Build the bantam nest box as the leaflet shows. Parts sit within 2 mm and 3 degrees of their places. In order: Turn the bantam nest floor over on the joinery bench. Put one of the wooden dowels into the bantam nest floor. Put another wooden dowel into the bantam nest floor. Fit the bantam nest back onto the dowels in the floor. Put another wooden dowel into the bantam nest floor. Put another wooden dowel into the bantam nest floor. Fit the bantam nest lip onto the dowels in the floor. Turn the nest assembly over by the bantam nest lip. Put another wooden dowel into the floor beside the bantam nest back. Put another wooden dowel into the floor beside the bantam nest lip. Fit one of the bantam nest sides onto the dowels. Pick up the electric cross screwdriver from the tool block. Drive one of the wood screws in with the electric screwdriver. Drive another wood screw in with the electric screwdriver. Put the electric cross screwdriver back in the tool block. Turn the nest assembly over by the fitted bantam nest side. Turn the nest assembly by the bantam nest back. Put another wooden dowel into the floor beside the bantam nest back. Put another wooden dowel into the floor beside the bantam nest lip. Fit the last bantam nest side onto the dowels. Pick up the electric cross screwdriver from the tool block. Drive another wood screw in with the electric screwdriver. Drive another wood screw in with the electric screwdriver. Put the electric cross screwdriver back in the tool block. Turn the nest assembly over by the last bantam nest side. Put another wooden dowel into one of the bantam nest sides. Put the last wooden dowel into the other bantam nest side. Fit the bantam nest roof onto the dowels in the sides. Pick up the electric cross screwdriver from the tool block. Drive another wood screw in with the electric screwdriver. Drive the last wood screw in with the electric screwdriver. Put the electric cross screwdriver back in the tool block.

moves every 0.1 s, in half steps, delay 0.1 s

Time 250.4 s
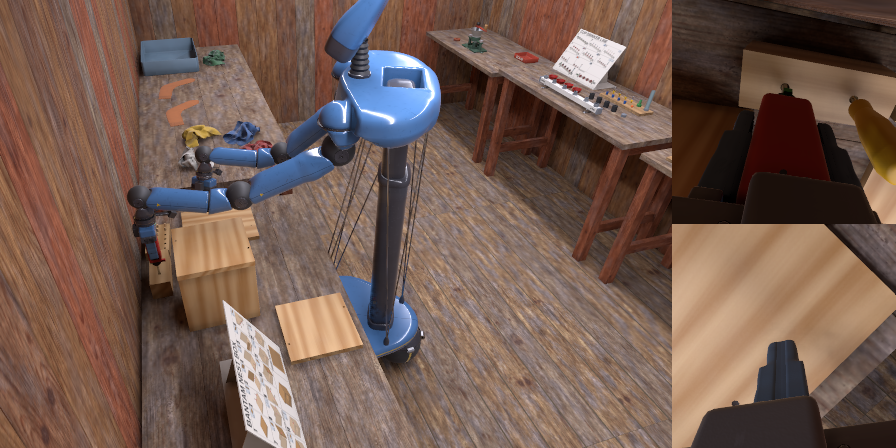C536 R363808695491597476406500535000e448753719 L347779587500600500470500595046e425729603

L500442500
L500452500
L502462499
L502478499
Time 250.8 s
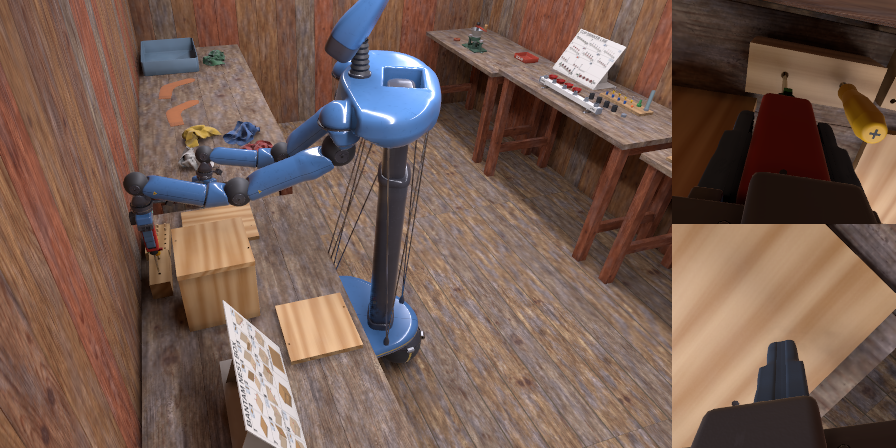C536 R363807695491597476406500535000e448754719 L347767587500600500470500595046e424726603

hold
hold
hold
R502498499 L502496501
R502490499e500490500 L502488501e500494500
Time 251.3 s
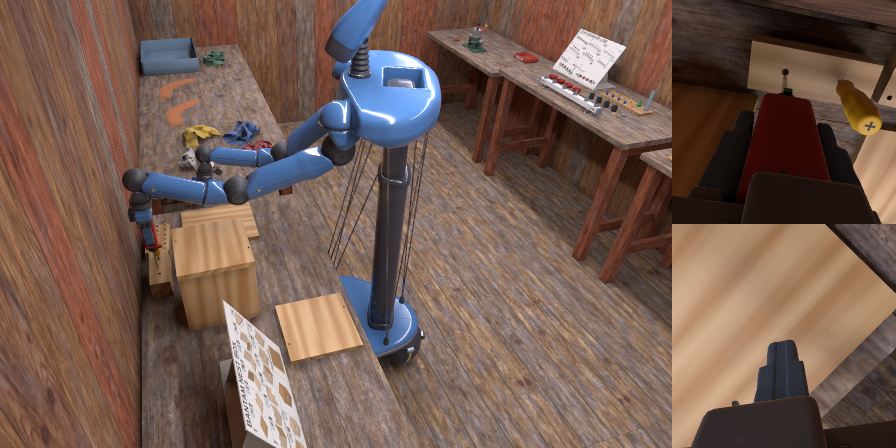C536 R363807695491597476406500535000e448754719 L347766587500600500470500595046e423725603

R502474499e500474500 L502472501e500476500
R500458500e500462500 L500456500e500460500
R502448501e500460500 L502446499e498456499
R502452501e500460500 L502450501e499458498
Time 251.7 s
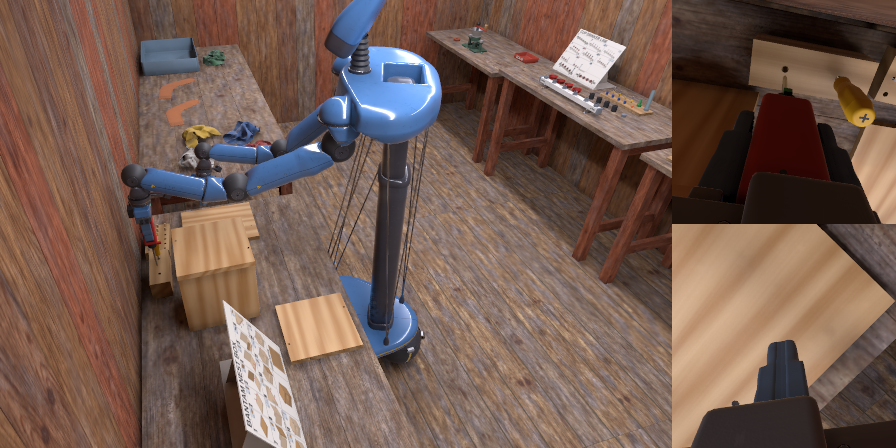C536 R363801695491597476406500535000e448747719 L347759587500600500470500595046e423718603

R501456502e500458500 L502454501e500460500
R500458500e500458500 L501456502e500460500
R500460500e500460500 L500458500e500460500
R502468499e500462500 L500464500e502464499
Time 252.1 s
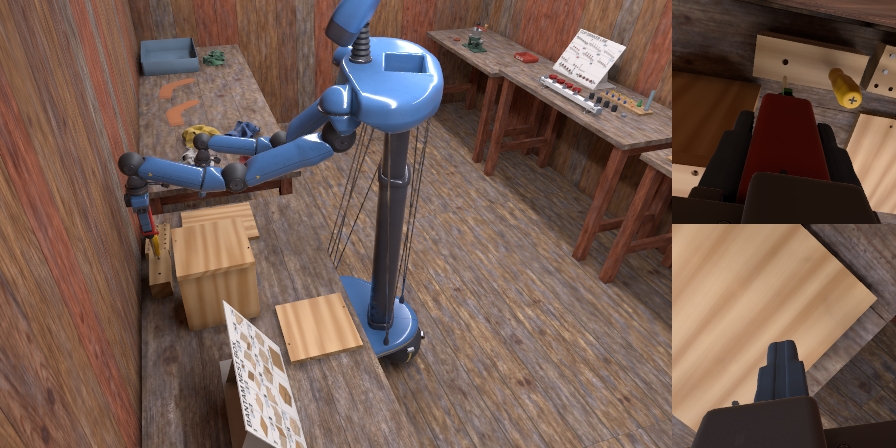C536 R363791695491597476406500535000e448738719 L347749587500600500470500595046e423709603

R502480499e500468500 L502478499e502474499
hold
hold
hold
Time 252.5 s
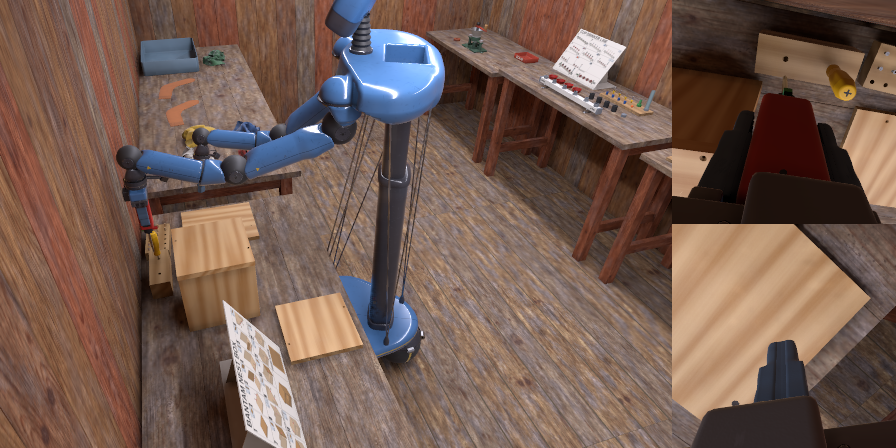C536 R364788695491597476406500535000e448734719 L348746587500600500470500595046e424706603

hold
hold
R513486523498510507500 L509492489498498509500
R527474548498520515500 L516490476494496516500
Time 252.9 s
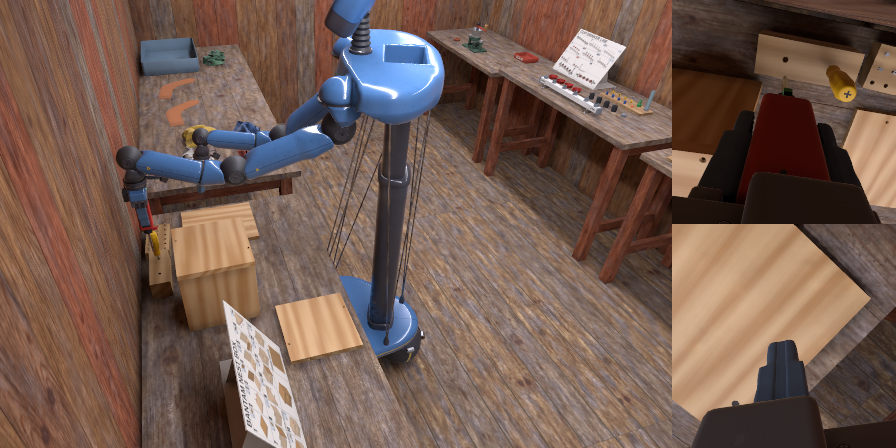C536 R363787695490597476407499536000e450736720 L347746587499600500469500595046e425708603

R538468562497526518500 L522492470493496519500
R541466567496530520500 L524490470493496519500
R546464576496534522500 L526490469492494521500
R548460584497538524500 L528490468490494522500
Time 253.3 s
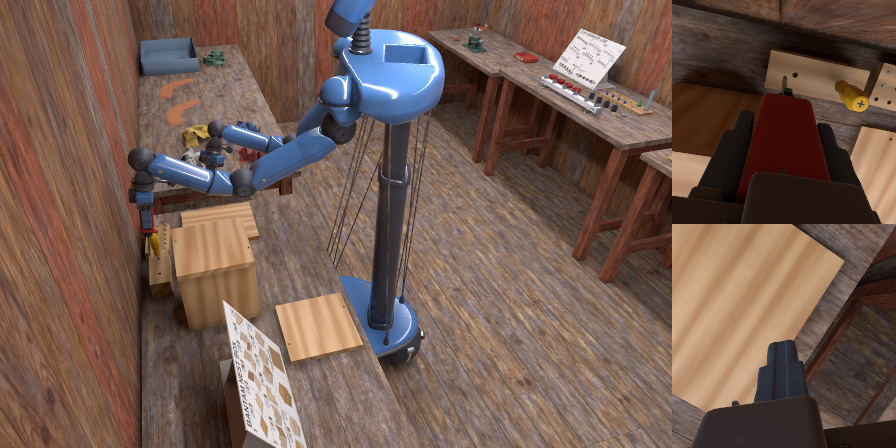C536 R372780709471593477417488554000e467751727 L352745580485599494466500594046e432722601

R551458593495540525500 L531490465490494524500
R555456600495542526500 L534488467489494526500
R559452603496544528500 L540486465488494529500
R560450603496544528500 L543484464488494529500
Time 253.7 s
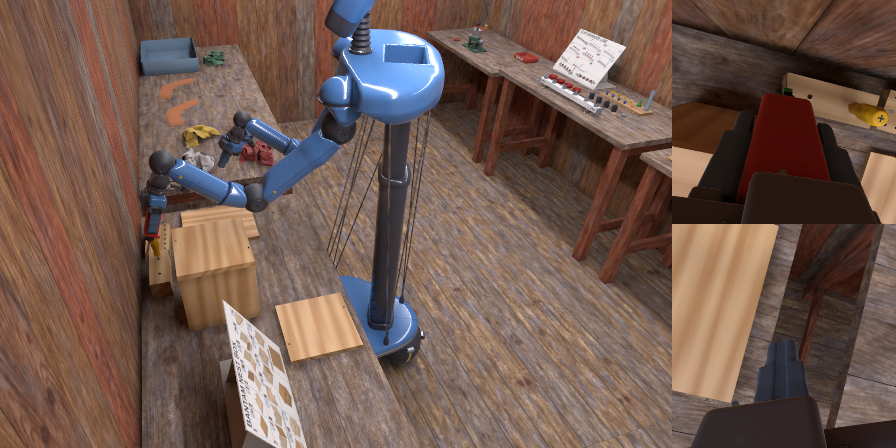C536 R383771730448584487441476577000e486760731 L359743572466593485462501592046e443736600

R559452603496544528500 L549482460486494531500
R559452605496544528500 L554482457485492534500
R561452605496544528500 L562482456483492534500
R561450605496544528500 L568480456481490535500
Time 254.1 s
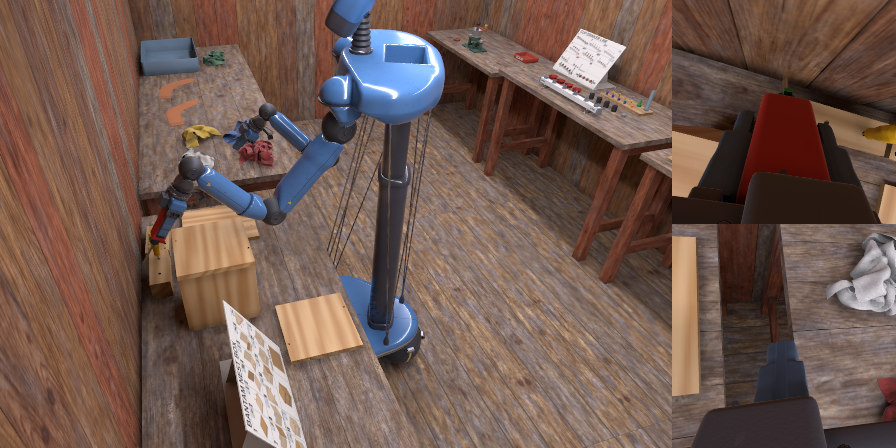C536 R396760753430571505476470592000e503764732 L370740563445580474457500590046e459749601

R562450607494546529500 L575478456481488535500
R564452606494546529500 L577478458481488533500
R564452606496544528500 L580480459482488531500
R564450606498544528500 L580480461483488528500
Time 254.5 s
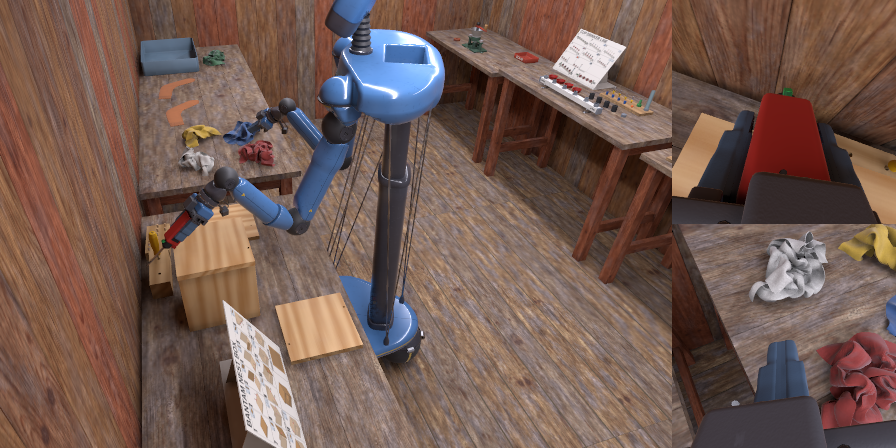C536 R410750776421555528514473595000e514765730 L387735553430558458449501586046e479760605

R565452606496544528500 L575480465484488524500
R568452607496544528500 L568482469486488521500
R567452605496544528500 L561482473487488519500
R565454604496544528500 L556484479488488516500
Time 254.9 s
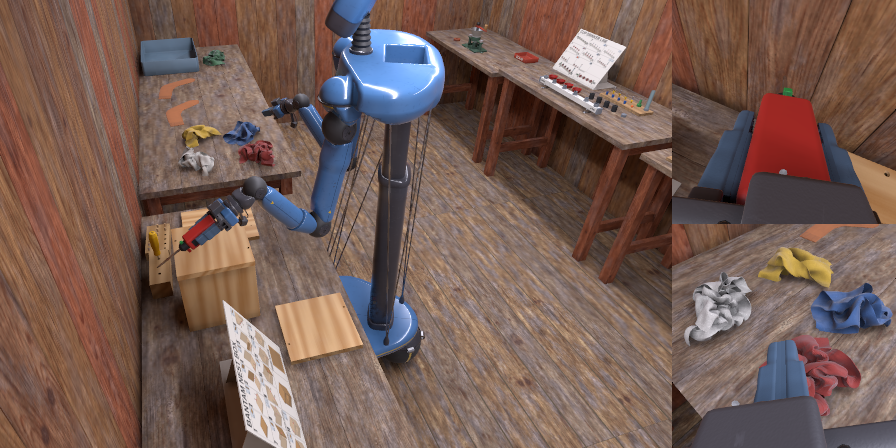C536 R424739799424540551549483586000e516765728 L403732546426540446442500581046e495764611

R560458595497540524500 L547486484491490513500
R554464582498536521500 L538488486493492511500
R543472566497528518500 L530490489494494508500
R532478549498522513500 L524492491495496506500
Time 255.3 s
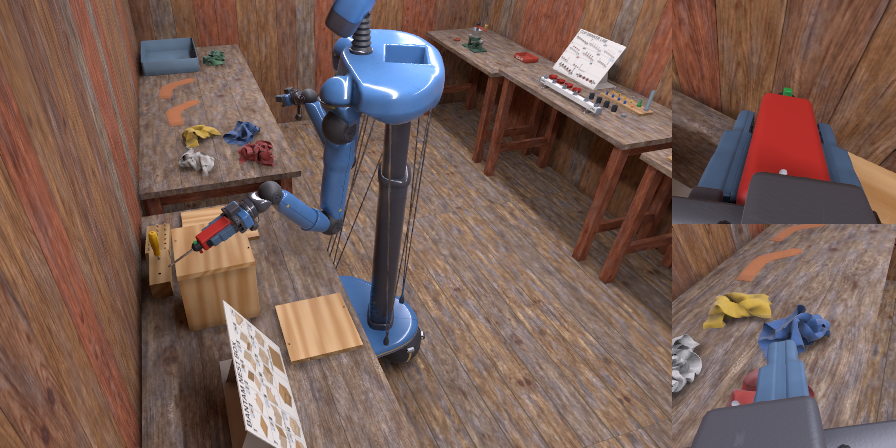C536 R437730818435529570573496568000e514765731 L413729542426529439436500577046e502765616

R518488526 L513496494497498503500
R507496508501504502500 L504498499
hold
hold
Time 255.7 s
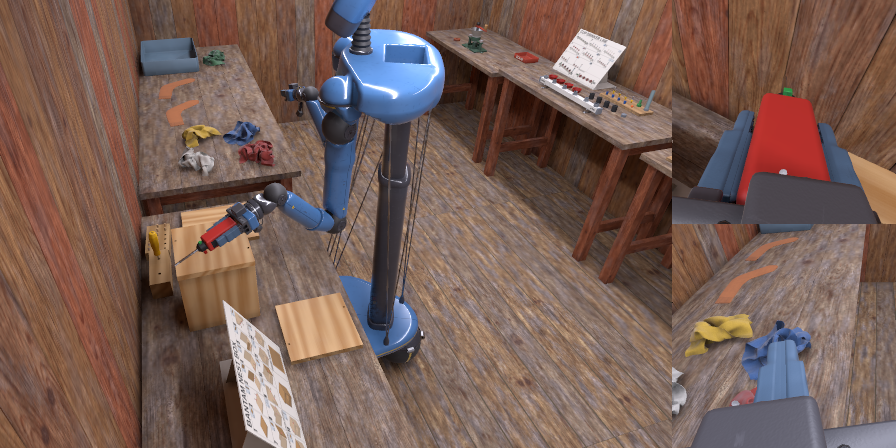C536 R440728823439527575578500563000e514765732 L415728541427527437435500576046e504765617

hold
hold
R502498501
R505496503
hold
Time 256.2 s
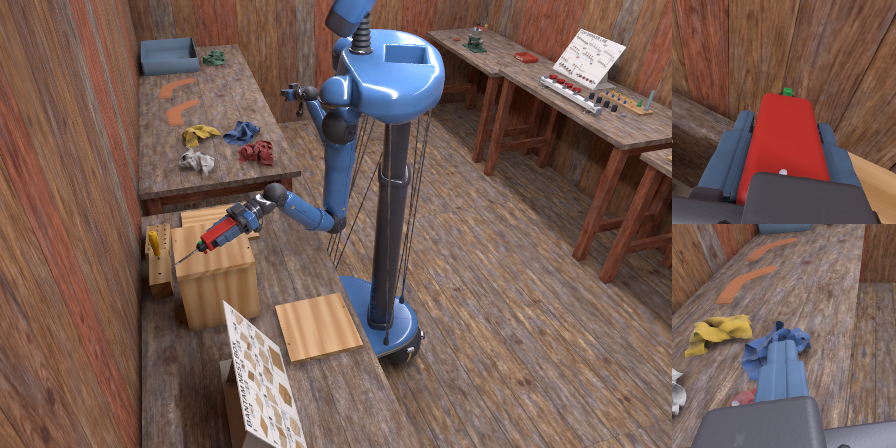C536 R440728823439527575578500563000e513765732 L415728541427527438435500576046e504765617

hold
R502500499
hold
B500500499
B500498492
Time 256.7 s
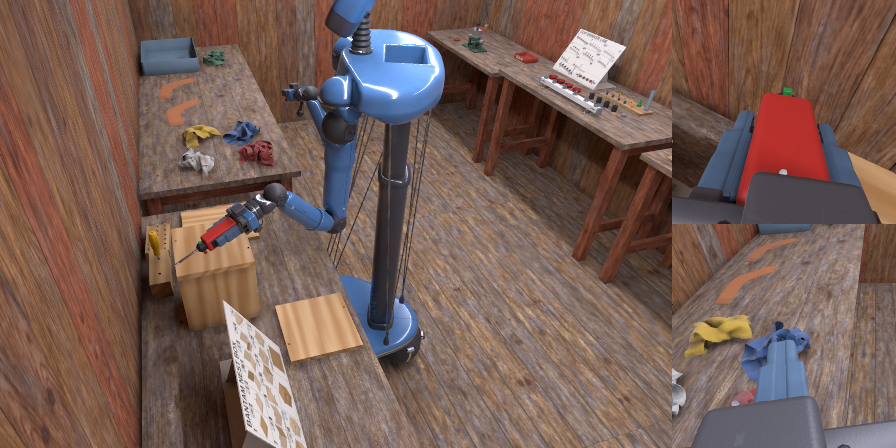C536 R441728823439527575578500563000e514765732 L415728541427527438435500576046e503765617

B499495479
B498492463
B497490449
B496488440
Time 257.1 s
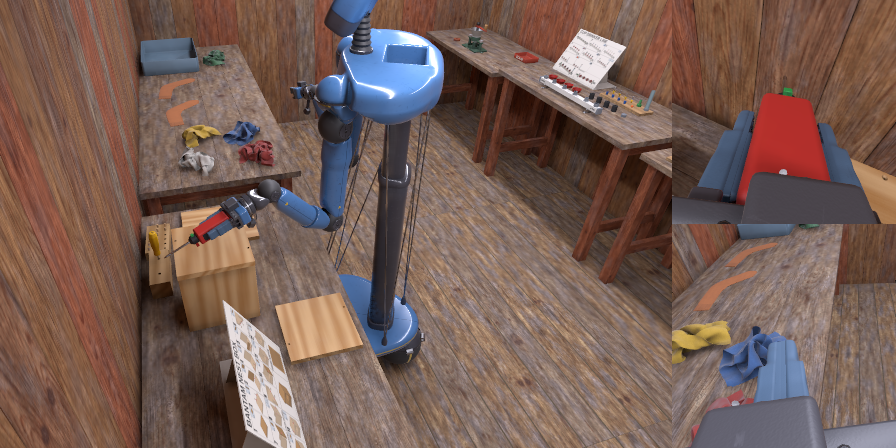C536 R458728834448527581584500554000e521765736 L403729557420527446444500583046e499765624

B496486434
B496486432
B496487435
B496488442
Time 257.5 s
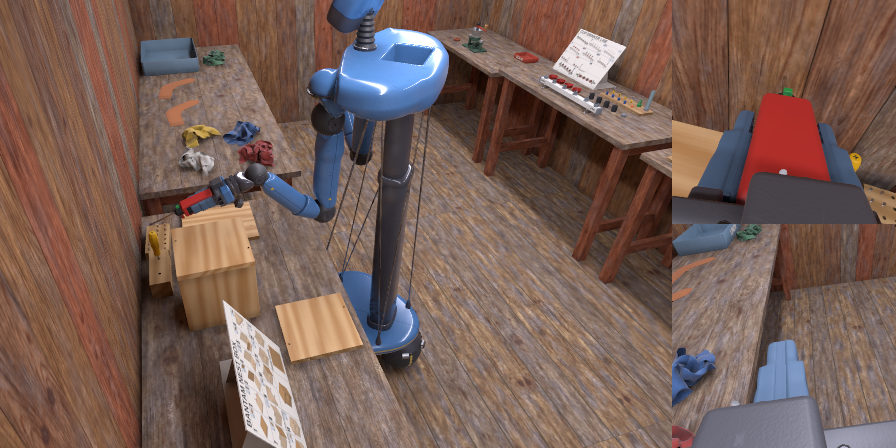C536 R495728852465527590593500536000e537765743 L385728592411527463462500592046e492765637

B497490453
B498494467
B499497482
hold
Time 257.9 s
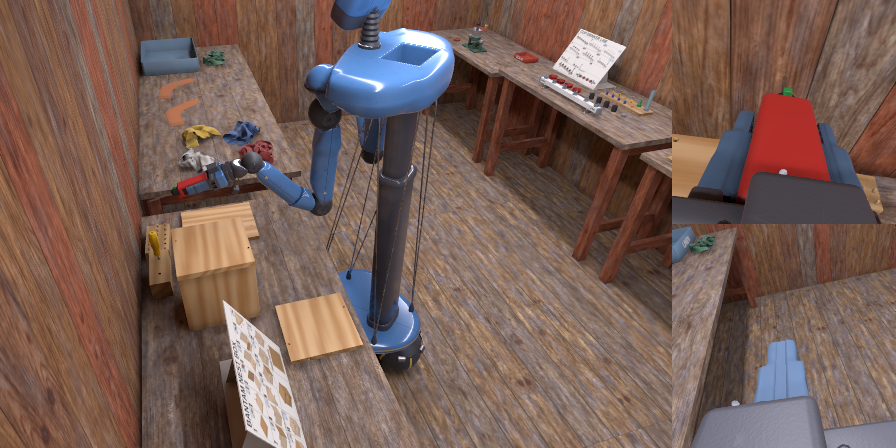C536 R516728858475527593597500526000e545765745 L379728611408526472471500596046e490765644

hold
hold
hold
hold
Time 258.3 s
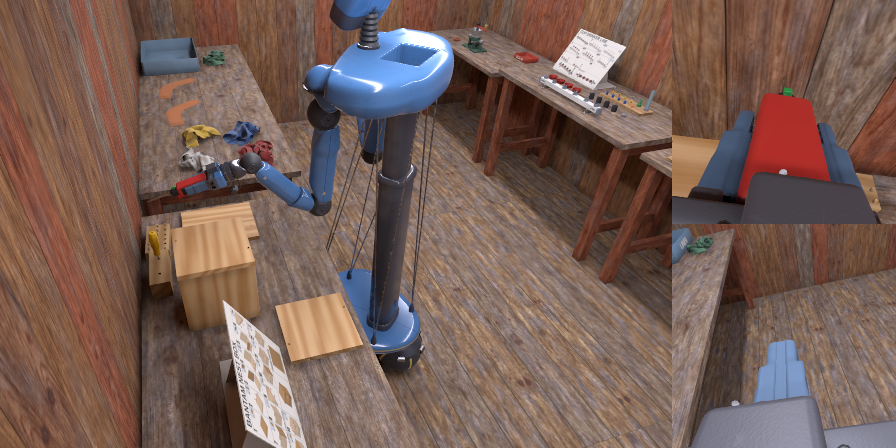C536 R516728858475527593597500526000e546765745 L378729611408527473472500596046e490765645

hold
R501508502e500510500 L501508502e500510500
R500524500e500524500 L500524500e500524500
R499540498e500536497 L500538500e501536502
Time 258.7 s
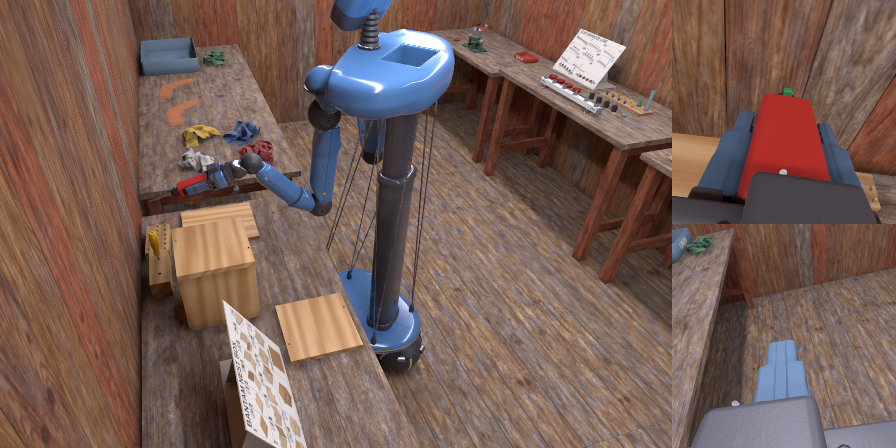C536 R517730858475527593597500526000e546766745 L378730612408527473472500596046e490766645

R500548500e502542493 L500546500e506542500
R501548502e502542493 L502548499e506542500
R503544500e500540497 L503542500e503540500
R502540499e500540500 L503536500e500540500
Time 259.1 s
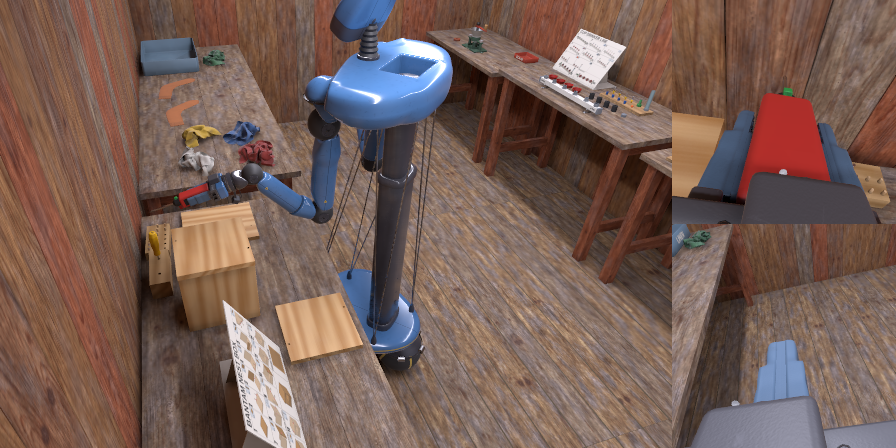C536 R516741858475527593597500526000e546777744 L378742611407527473472500596046e491777645

R502538499e500540500 L500536500e497540500
R500532500e498540507 L500530500e493540498
R500518500e496532511 L501516502e489532496
hold
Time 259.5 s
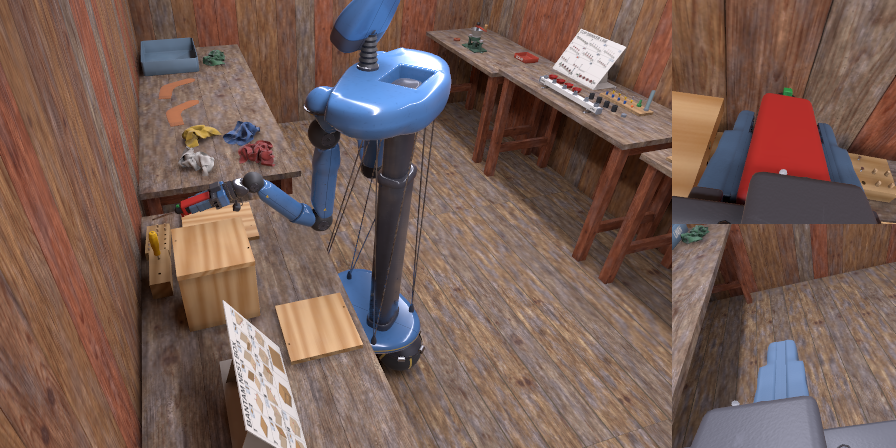C536 R516748858475527593597500526000e546784744 L378749611408527473472500596046e491784645

hold
L502498499
hold
hold
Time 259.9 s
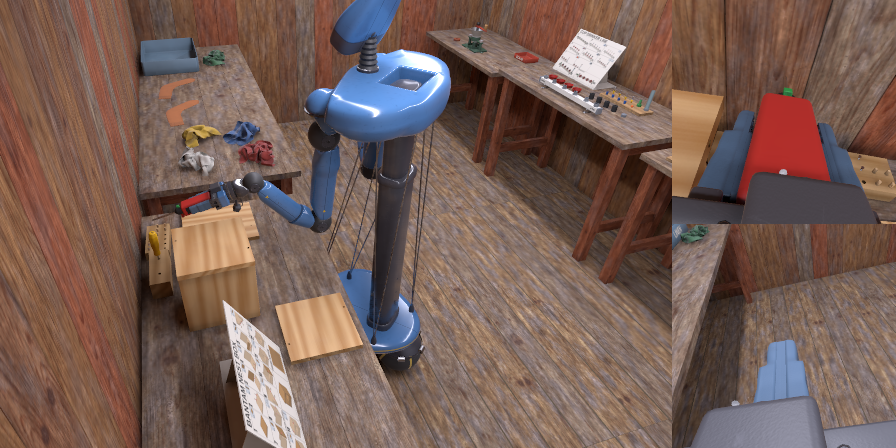C536 R516748858475527593597500526000e546785745 L378749611407527473472500596046e490785645

L484500506503502495500
L459506514507504486500
L435512522512506477500
L419518528515506468500
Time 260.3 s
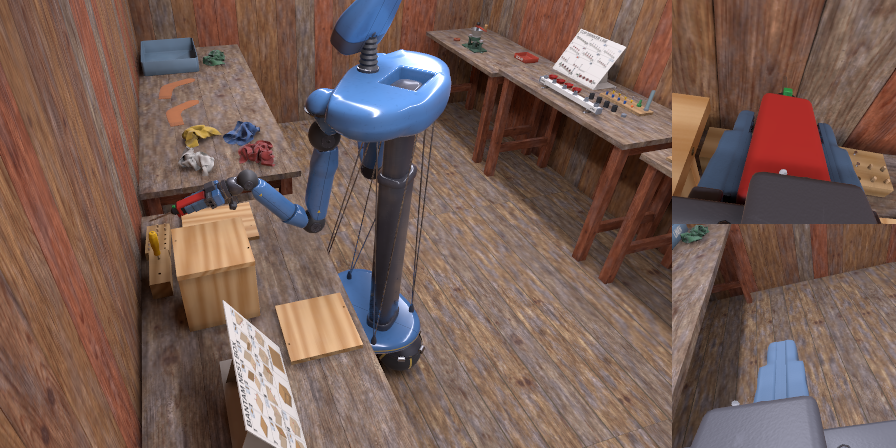C536 R517748858475527593597500526000e546785745 L370750614410537477474498597046e478784642

L413524531517504459500
L416530531519504449500
L424534529518502445500
L433534526515498444500
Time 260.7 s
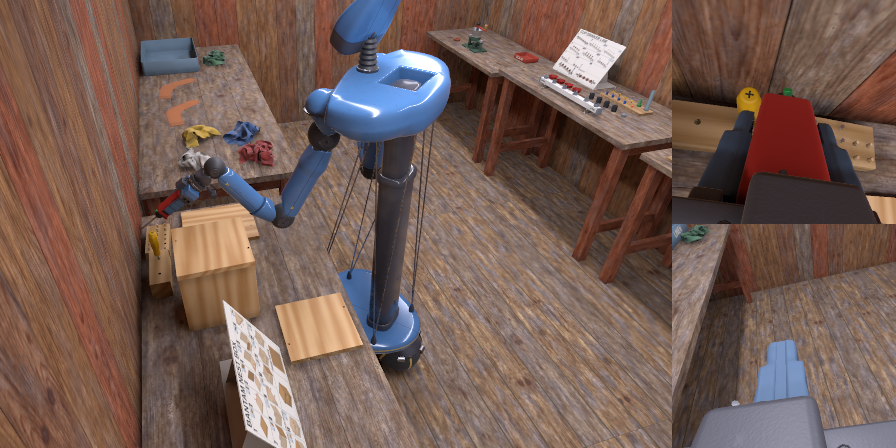C536 R516748858475527593597500526000e546785745 L351758621430571487475494597046e448772638

L440530523512498447500
L449524521511498451500
L458520518510498457500
L465516517510498460500
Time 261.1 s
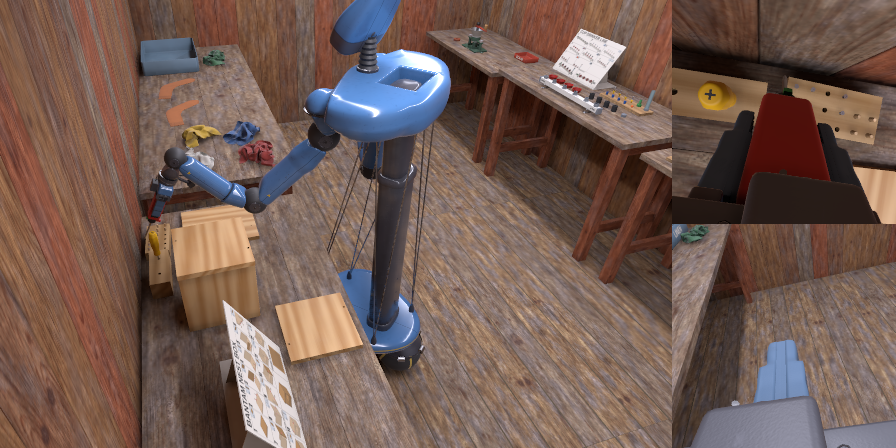C536 R516748858475527593597500526000e546785745 L338764625463593493471496596046e426754638

L470514518507498462500
L479512518507498465500
L486510517507498468500
L490506516506498471500
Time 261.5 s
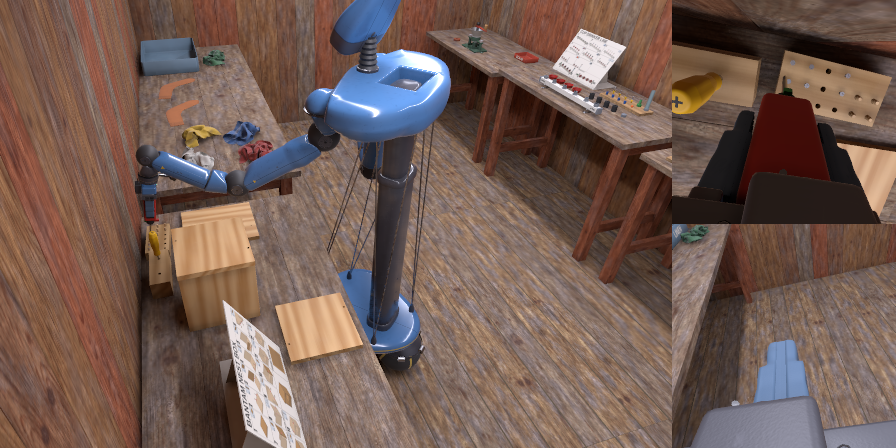C536 R516748858475527593597500526000e546785745 L333768629491600498469499595046e414736638

L495504512504498480500
hold
hold
L502496499500500500500
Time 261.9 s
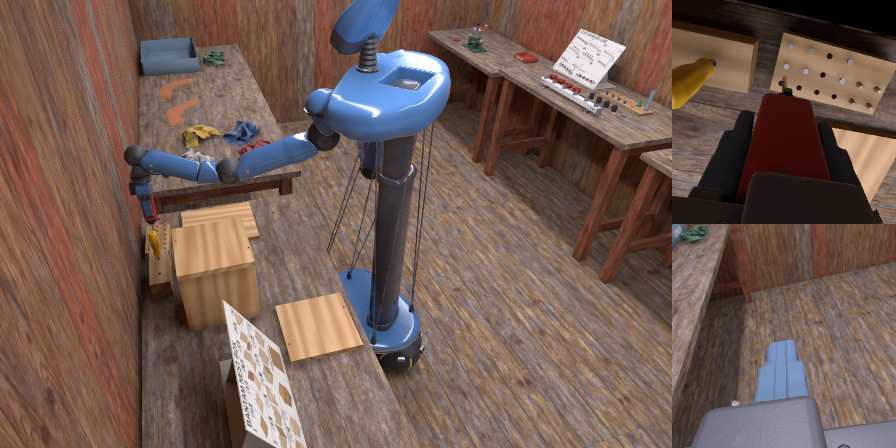C536 R516748858475527593597500526000e546785745 L332769631500600500468500595046e410728638

hold
L497498500
R501500502 L493508498502500499500
L490514498500502497500
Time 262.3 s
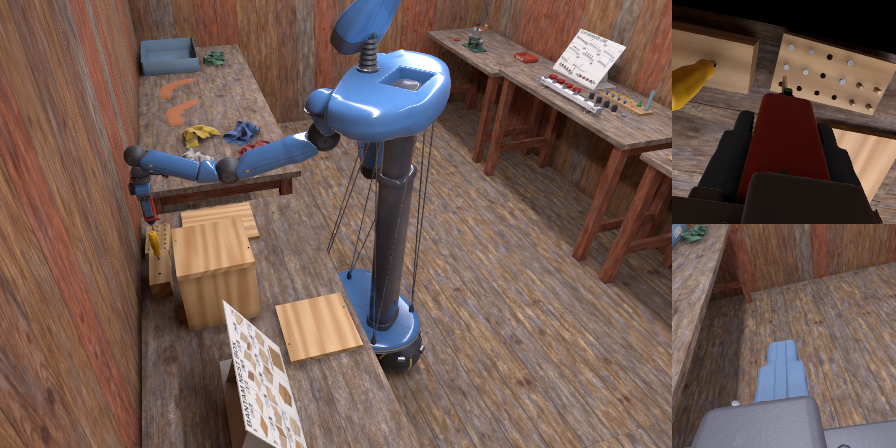C536 R516748858475527593597500526000e546785745 L332769631500600500468500595046e410727638

L493514498
L497512500500500500500
L503512500
L503510500
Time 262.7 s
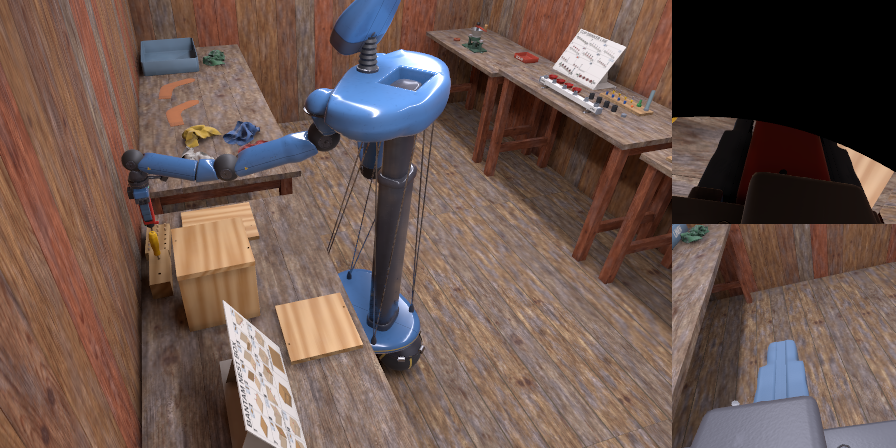C536 R516748858475527593597500526000e546785745 L331774630501600500468500595046e409724638

L500508500
L500510500
L500516500
L503520500
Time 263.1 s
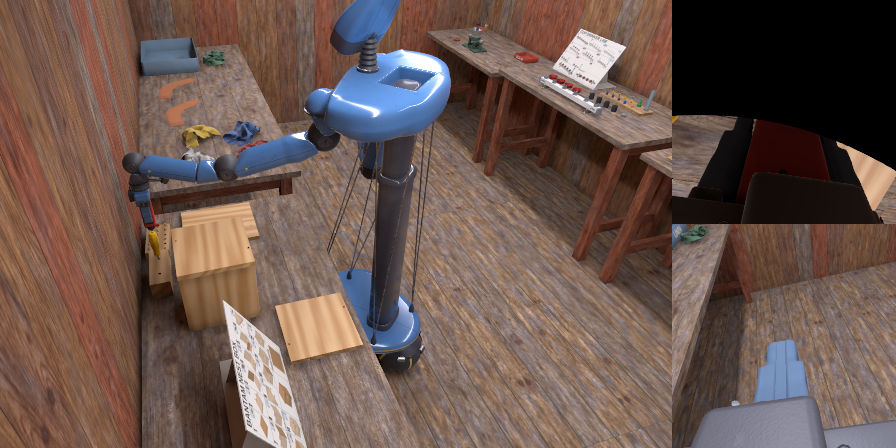C536 R516748858475527593597500526000e546785745 L330776630501600500468500595046e409724638

L503516500
hold
hold
hold
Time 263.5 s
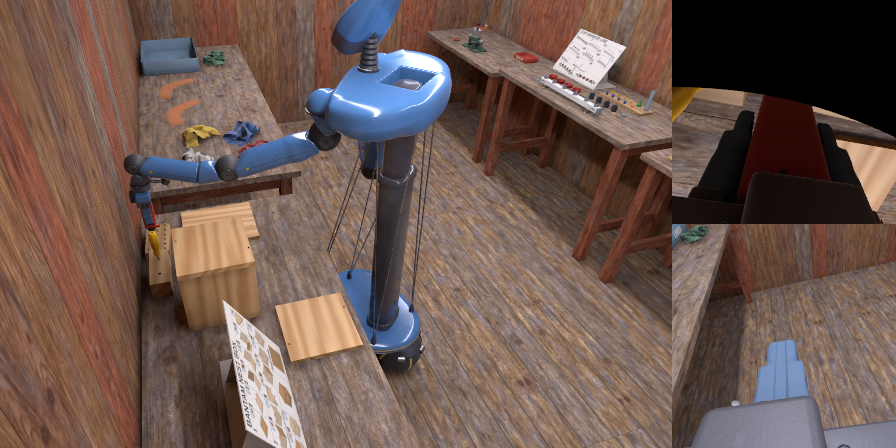C536 R517748858475527593597500526000e546785745 L331777630500600500468500595046e409725638

hold
hold
hold
L500508500
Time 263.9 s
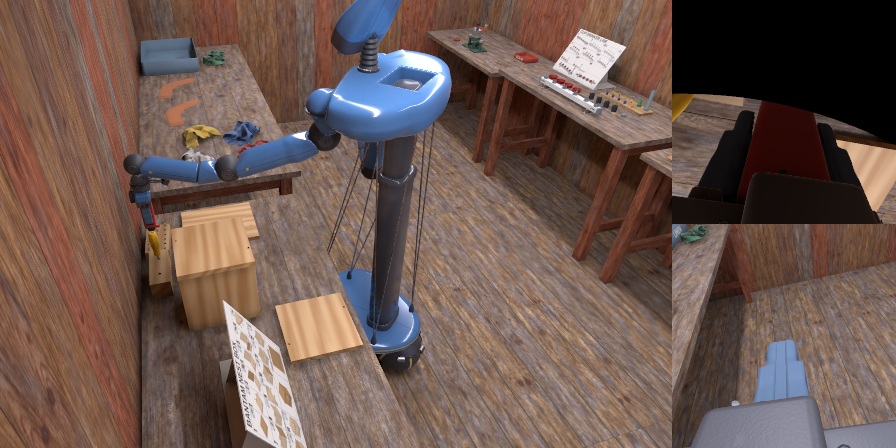C536 R517748858475527593597500526000e546785745 L331777630500600500468500595046e409725638

L500494500
L502478499
L500462500
L501452502
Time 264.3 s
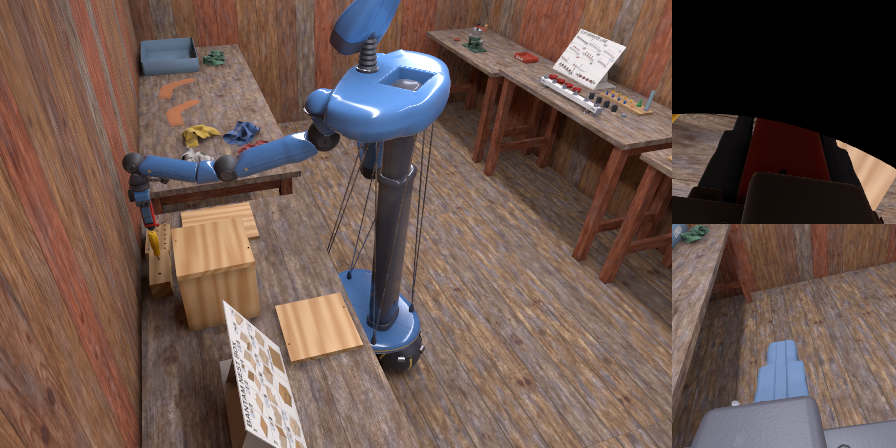C536 R516748858475527593597500526000e546785745 L330774630501600500468500595046e409724638

L503450500
L503454500
L500458500
L500466500
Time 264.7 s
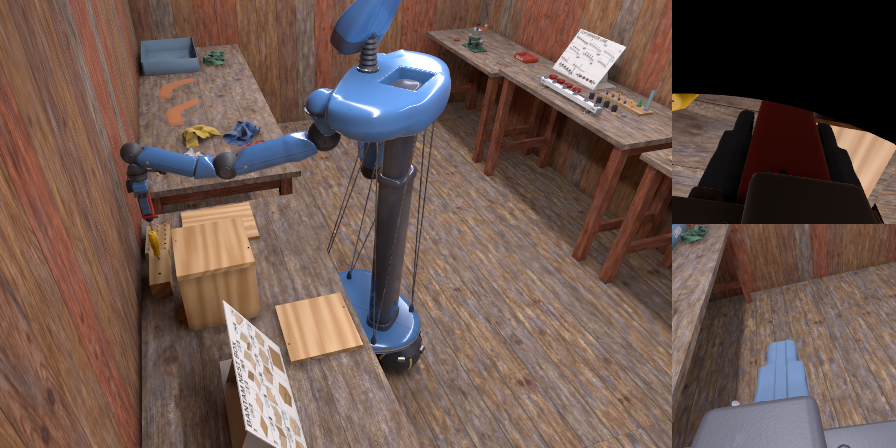C536 R516748858475527593597500526000e546785745 L331764630501600500468500595046e408721638

L500480500
hold
hold
hold
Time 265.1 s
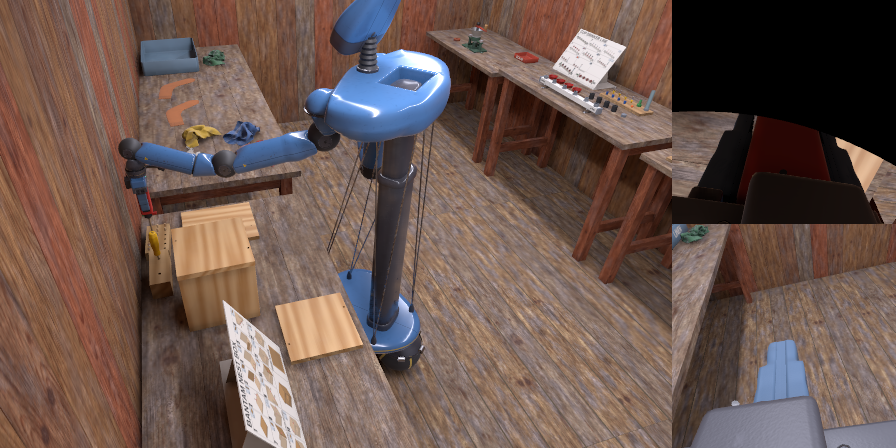C536 R516748858475527593597500526000e546785745 L330762630501600500468500595046e408720638

hold
L502496499
L500496497
hold
L502496499
hold
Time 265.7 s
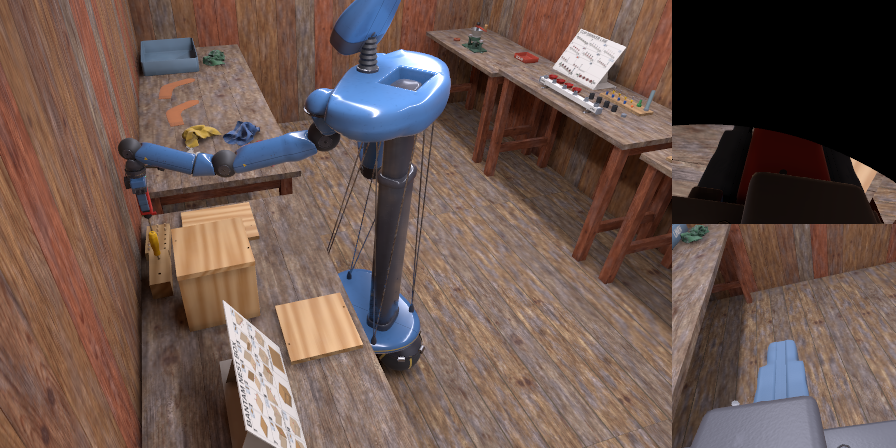C536 R516748858475527593597500526000e546785745 L330762630501600500468500595046e408720638

hold
hold
R502492499e500492500 L501488502e500492500
R502478499e500478500 L501476502e500478500
R501466502e500464500 L502462499e500466500
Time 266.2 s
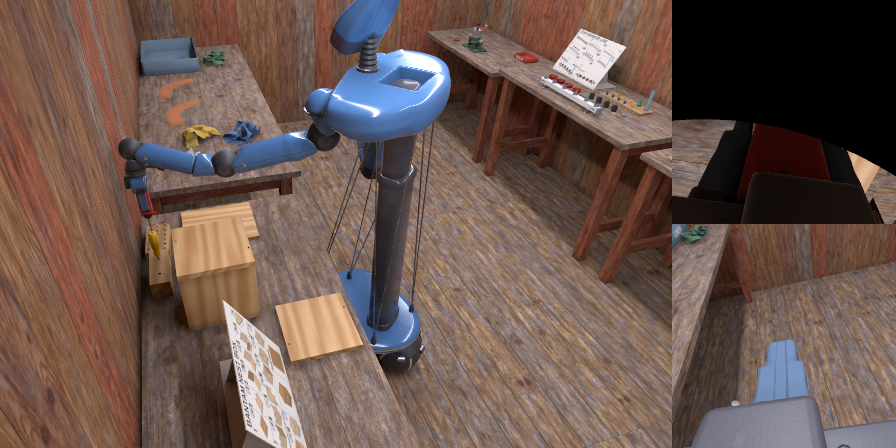C536 R516746858475527593597500526000e546783745 L330760630501600500468500595046e408718638

R503456500e500458503 L502452499e499458498
R503448500e498458510 L503444500e499454498
R503452500e498460507 L501448502e499456498
R500460500e500460500 L500456500e500460500
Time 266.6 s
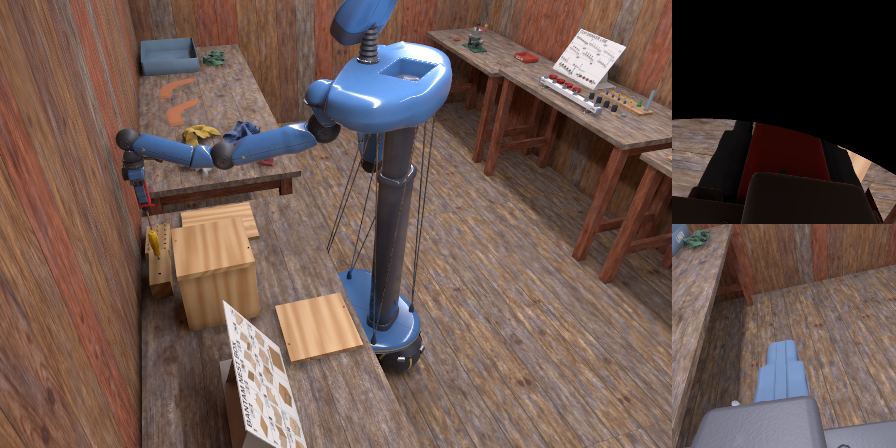C536 R516736858475526593597500526000e545774747 L330750630501600500468500595046e407708638

R500462500e500460497 L500460500e500460500
R500462500e500460497 L502460499e500460500
R503462500e500460497 L503458500e500460500
R503460500e500460500 L503456500e500460500
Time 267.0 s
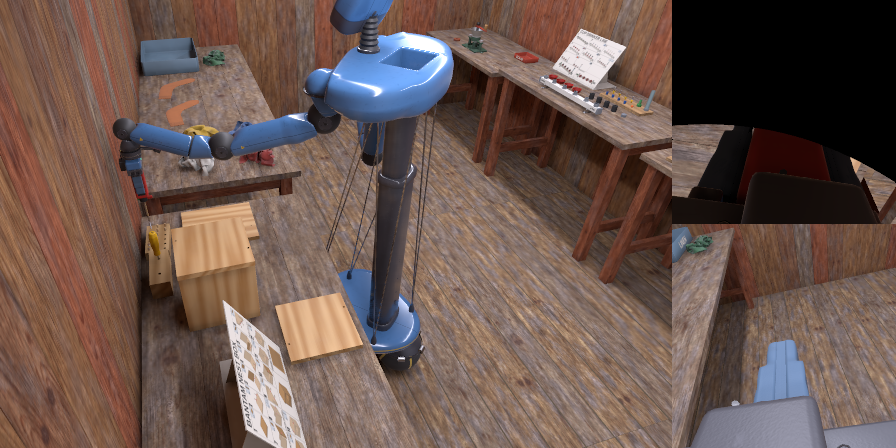C536 R516727858475527593597500526000e546765747 L330741630501600500468500595046e407699638

R503460500e500460500 L501458502e500460500
R500458500e500460500 L500456500e500460500
R500462500e502460499 L500458500e500460500
R501462502e500460497 L502458499e500462500
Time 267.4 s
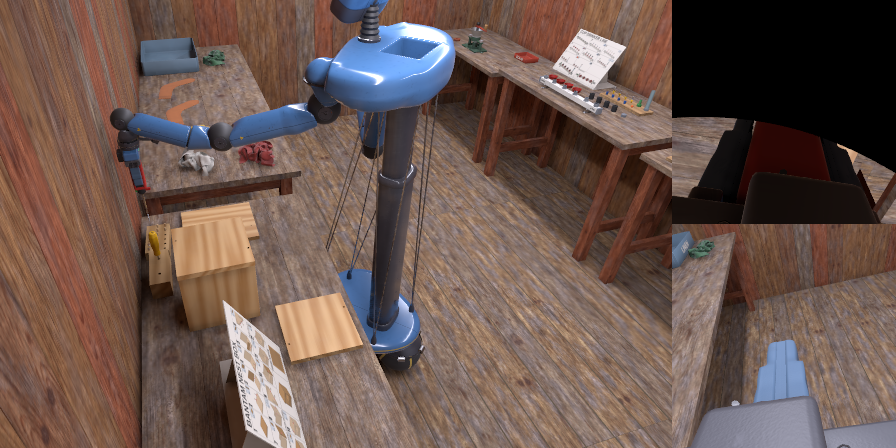C536 R516718858475527593597500526000e546756747 L330732630501600500468500595046e407690638

R503470500e502460490 L503466500e502464499
R503482500e504470489 L503478500e502474499
R502494499
hold
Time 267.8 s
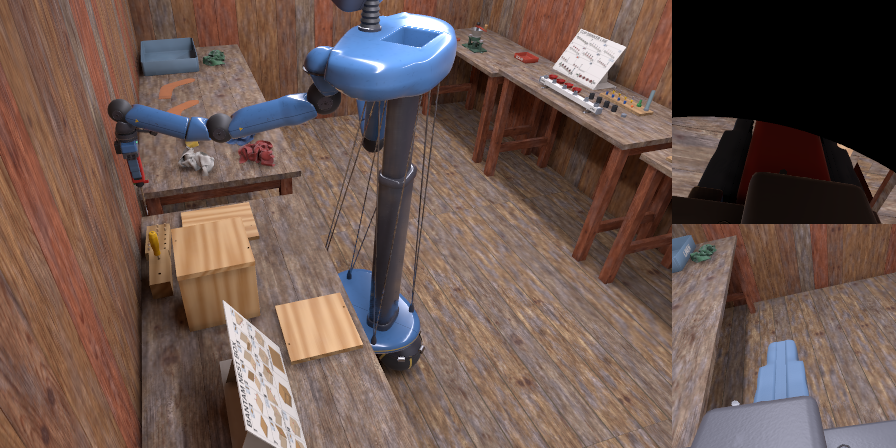C536 R516713858475527593597500526000e546750745 L331727630501600500468500595046e408685638

hold
hold
hold
L506494492498500510500
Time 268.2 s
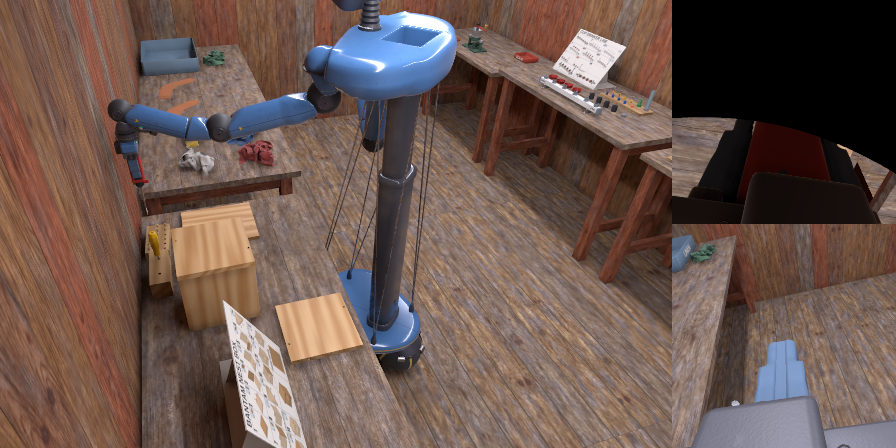C536 R516713858475527593597500526000e546750745 L330727630501600500468500595046e408685638

R503498500 L512492487496502520500
L521492482494502524500
L524490479492500528500
L528490478492500528500
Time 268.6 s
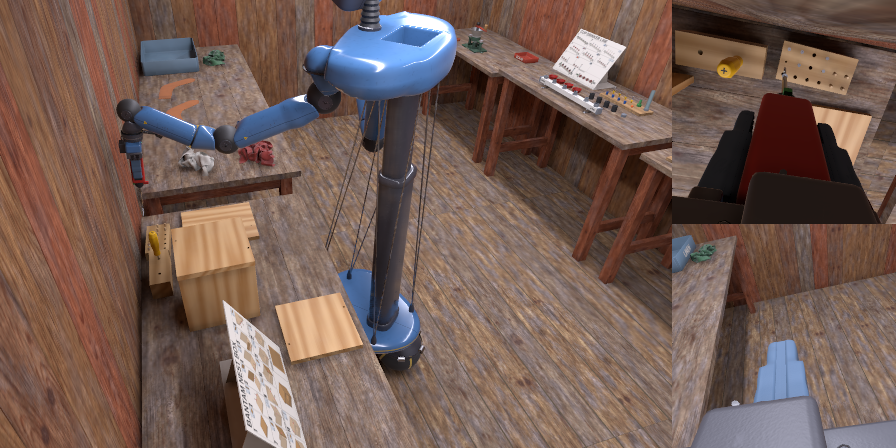C536 R516713858475527593597500526000e546750745 L333726627486599496469499595046e415703637

L535486480491502529500
L544484480491502532500
L551486479492502533500
L557486480490502535500
